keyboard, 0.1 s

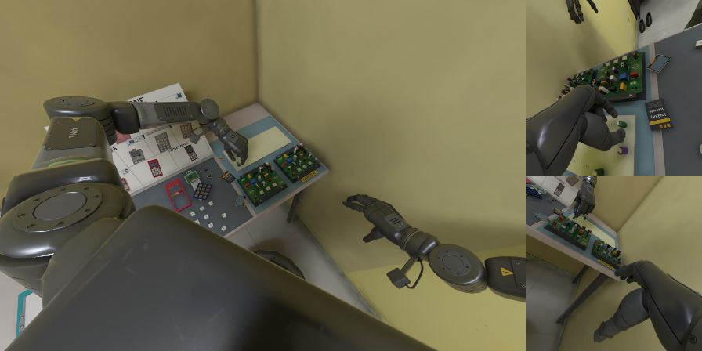R 279 519 167, -12 95 27, -37 -30 88, 96, tips 15 -12 123, 21 106 124, 4 106 125, -13 107 122, -28 104 102. L -107 579 437, 0 100 0, -90 0 44, 13, tips 15 -27 124, 15 -67 126, 7 -43 74, -10 -40 66, -21 -40 59. Base. Head 26 57. Camera 1424, 0 85 53, 100 0 0

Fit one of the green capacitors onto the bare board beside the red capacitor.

L> f5 x8 thumb 0 -2 0 index 1 3 0
